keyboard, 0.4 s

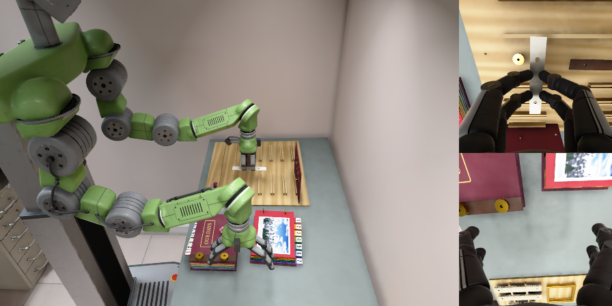R -23 798 590, 0 100 0, 99 0 -14, 126, tips 18 -88 138, 18 88 138, -18 88 138, -18 -88 138. L 23 814 1054, -1 100 1, 11 -1 99, 7, tips 18 12 145, 18 -11 145, -18 -12 145, -18 14 146. Base. Camera 904, -4 57 82, 100 7 0

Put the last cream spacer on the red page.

L> d26 s90 x7
